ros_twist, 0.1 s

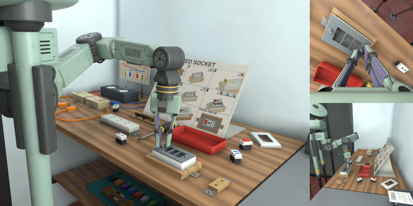R 436 -297 61, 0 1 -100, -18 98 1, 16. Base. Camera -281 -521 384, 91 33 -27, 35 -94 4

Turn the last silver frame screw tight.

twist: {linear: {x: -0.005, y: 0.012, z: -0.001}, angular: {x: 0.00, y: -0.01, z: 2.19}}
gripper: {position: 0.016}
cmd_vel: {linear: {x: 0.000, y: 0.000}, angular: {z: 0.00}}
